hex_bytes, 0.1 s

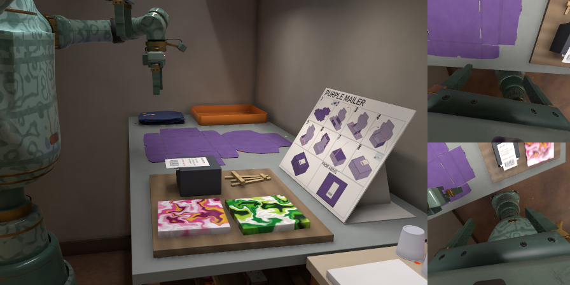R -238 -17 1067, 0 100 0, 6 0 -100, 110. L -184 160 1277, 1 100 1, 6 1 -100, 110. Base. Camera 1237, 0 26 97, 100 -1 0

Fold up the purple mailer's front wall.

80080080080080080000080080080080080080000083595081E
